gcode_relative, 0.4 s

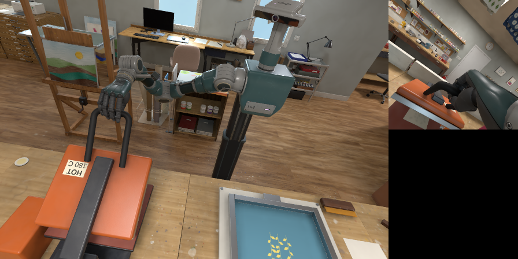R 401 -533 411, 51 -2 -86, 86 0 51, 0, tips 17 44 121, 22 54 125, 5 47 123, -12 53 120, -28 63 109. Camera 932 -268 836, -79 0 -62, -10 99 13

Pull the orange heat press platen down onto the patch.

G91 G1 X-45.3 Y-0.2 Z-81.7 A0.0 B-6.5 C0.1 S0.3
M100 (thumb) -1.0 -0.5 0.9
M100 (index) 0.4 -0.6 -0.9
